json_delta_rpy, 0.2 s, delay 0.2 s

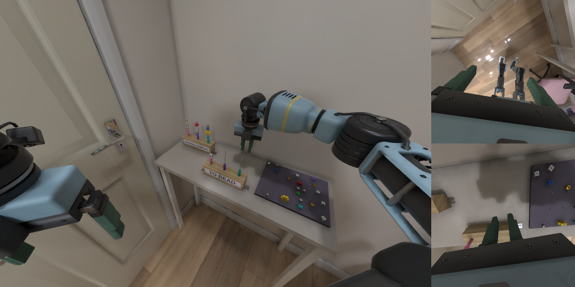R 648 -283 935, 4 -3 -100, -62 -79 0, 20. L 329 160 1097, 0 0 -100, 0 -100 0, 110. Base. Camera 194 -22 1336, 78 -20 -60, -25 -97 0

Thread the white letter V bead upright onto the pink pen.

{"right": {"position": {"x": -4.4, "y": -42.4, "z": -21.4}, "rotation": {"roll": 0.7, "pitch": 0.7, "yaw": 0.9}}}
